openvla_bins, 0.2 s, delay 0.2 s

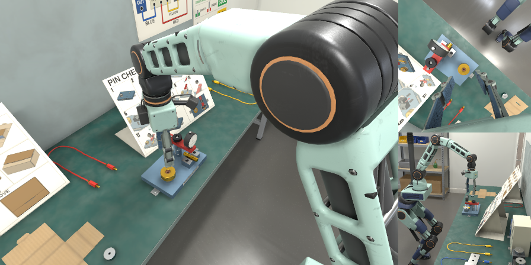R -97 55 645, -1 73 68, 37 64 -68, 62. Base. Camera 636, 1 -73 -68

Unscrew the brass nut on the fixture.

128 130 130 127 129 129 114 128 128 128
